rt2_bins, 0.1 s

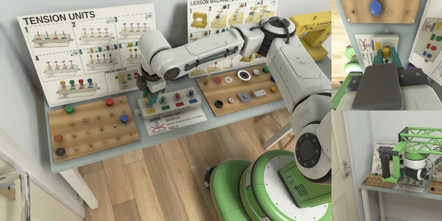R 563 -396 66, 0 0 -100, 23 -97 0, 25. Base. Camera 722 42 704, -26 -49 -83, -95 30 12

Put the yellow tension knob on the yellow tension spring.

0 128 128 128 128 128 82 203 128 128 128
